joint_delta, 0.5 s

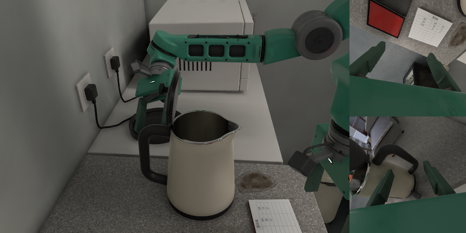R joints 12 26 15 50 96 -110 -26, 611 -154 143, 18 85 -50, 82 -41 -41, 72. L joints -24 -29 37 105 62 -151 86, 315 98 123, 0 0 -100, 0 -100 0, 104. Torso joints 511. Base. Camera 563 407 521, -1 -85 -53, -100 4 -5

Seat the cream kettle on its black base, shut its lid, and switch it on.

R439551453427445622506500 B500500500
